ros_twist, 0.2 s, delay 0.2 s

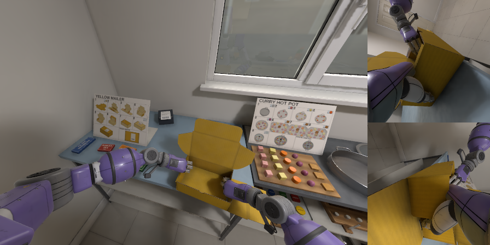R 467 -117 804, 70 4 -71, -5 100 0, 0, tips 16 39 123, 21 52 126, 4 50 125, -12 47 122. L 507 112 809, 55 -16 -82, 13 99 -10, 7, tips 15 -46 125, 21 -68 124, 4 -68 124, -13 -69 122. Base. Camera 139 21 1394, 78 19 -60, 24 -97 0

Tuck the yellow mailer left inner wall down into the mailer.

right_twist: {linear: {x: 0.000, y: 0.000, z: 0.000}, angular: {x: 0.00, y: 0.00, z: 0.00}}
right_gripper: {position: 0.000}
right_thumb: {thumb_x: 0.000, thumb_y: 0.000, thumb_z: 0.000}
right_index: {index_x: 0.000, index_y: 0.000, index_z: 0.000}
right_middle: {middle_x: 0.000, middle_y: 0.000, middle_z: 0.000}
right_ring: {ring_x: 0.000, ring_y: 0.000, ring_z: 0.000}
left_twist: {linear: {x: 0.000, y: 0.000, z: 0.000}, angular: {x: 0.00, y: 0.00, z: 0.00}}
left_gripper: {position: 0.000}
left_thumb: {thumb_x: 0.000, thumb_y: 0.000, thumb_z: 0.000}
left_index: {index_x: 0.000, index_y: 0.000, index_z: 0.000}
left_middle: {middle_x: 0.000, middle_y: 0.011, middle_z: -0.003}
left_ring: {ring_x: 0.000, ring_y: 0.000, ring_z: 0.000}
cmd_vel: {linear: {x: 0.000, y: 0.000}, angular: {z: 0.00}}
